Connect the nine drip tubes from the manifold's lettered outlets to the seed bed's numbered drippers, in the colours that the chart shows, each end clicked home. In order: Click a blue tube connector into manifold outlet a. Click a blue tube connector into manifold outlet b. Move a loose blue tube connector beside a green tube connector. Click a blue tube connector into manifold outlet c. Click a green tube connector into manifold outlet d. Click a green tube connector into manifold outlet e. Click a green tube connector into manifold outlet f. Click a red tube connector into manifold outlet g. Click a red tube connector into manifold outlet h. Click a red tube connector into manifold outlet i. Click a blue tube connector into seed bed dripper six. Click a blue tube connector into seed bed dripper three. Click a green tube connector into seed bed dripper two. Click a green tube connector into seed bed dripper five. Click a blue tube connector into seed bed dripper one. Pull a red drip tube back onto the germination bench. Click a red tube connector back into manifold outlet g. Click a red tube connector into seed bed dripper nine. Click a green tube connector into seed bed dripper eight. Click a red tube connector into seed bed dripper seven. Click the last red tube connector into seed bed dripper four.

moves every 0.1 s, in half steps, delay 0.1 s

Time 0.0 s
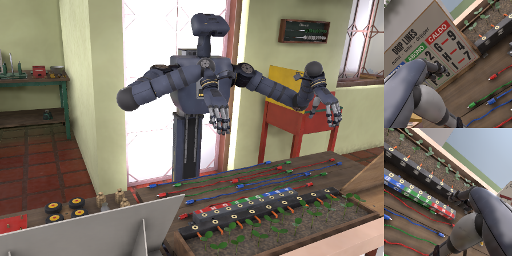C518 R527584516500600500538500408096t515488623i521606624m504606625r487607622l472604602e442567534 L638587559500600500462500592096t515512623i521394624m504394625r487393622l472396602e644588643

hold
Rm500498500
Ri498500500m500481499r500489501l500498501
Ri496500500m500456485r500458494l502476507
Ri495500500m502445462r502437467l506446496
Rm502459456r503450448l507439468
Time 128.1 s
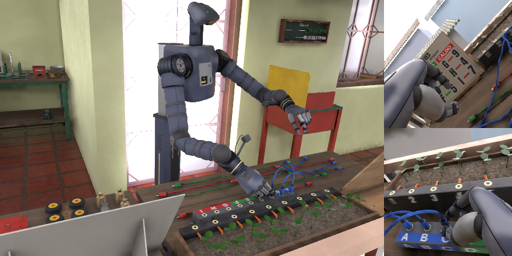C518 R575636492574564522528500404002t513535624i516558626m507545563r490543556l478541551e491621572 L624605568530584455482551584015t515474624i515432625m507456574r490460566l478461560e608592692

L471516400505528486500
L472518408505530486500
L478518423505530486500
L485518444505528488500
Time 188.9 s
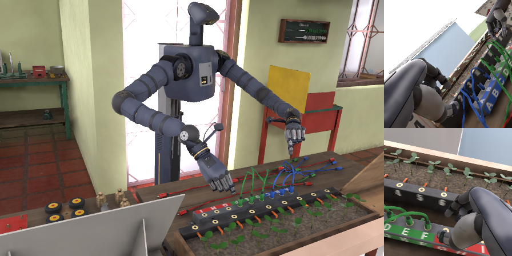C518 R534624475545589509534492406016t515525624i515569625m506543574r490541566l479539560e437572537 L602611532494577436527563573015t515474624i515432625m507456574r490460566l478461560e600585657

R458468499484496533500
R456474499484496533500e486438495
R455478502483494531500e486472504
R451486503484494533500e481506513
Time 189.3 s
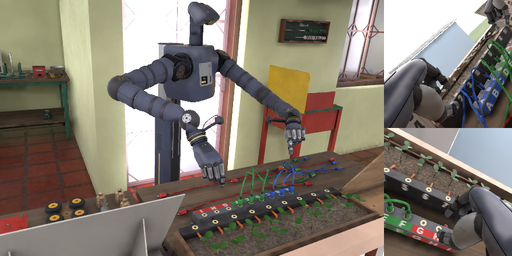C518 R524617474521598497539489408016t515525624i515569625m506543574r490541566l479539560e434557534 L602611532494577436527563573015t515474624i515432625m507456574r490460566l478461560e600585657

R449496501484496533500e483520515
R451504501484496533500
R453516502484496533500
R457526503482496534500
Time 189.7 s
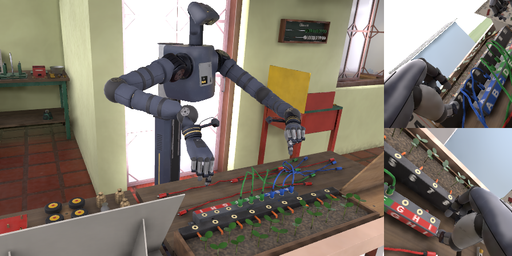C518 R512617474497599485545488411016t515525624i515569625m506543574r490541566l479539560e430560537 L602611532494577436527563573015t515474624i515432625m507456574r490460566l478461560e600585657

R460534504482496534500
R466542505484496533500
R472546505483496531500
R480538503486498524500e524482481
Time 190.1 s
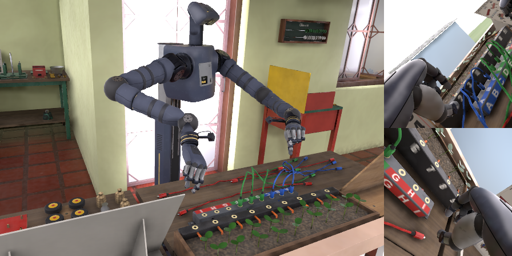C518 R502625474473592472551489414016t515525624i515569625m506543574r490541566l479539560e430558537 L602611532494577436527563573015t515474624i515432625m507456574r490460566l478461560e600585657

R490530503491498519500
R494528502492498517500
R495530503490498517500
R497534503488496524500
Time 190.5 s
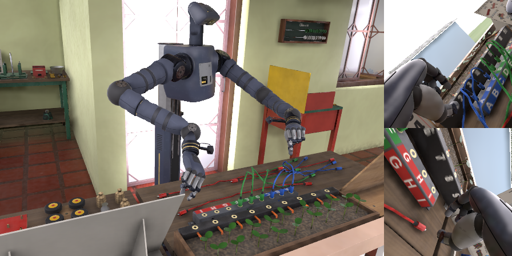C518 R499632474460584464554490416016t515525624i515569625m506543574r490541566l479539560e433562536 L602611532494577436527563573015t515474624i515432625m507456574r490460566l478461560e600585657

R501536504485496529500
R503530503486496526500
R502520501489496521500
R501510502493498512500i500499500
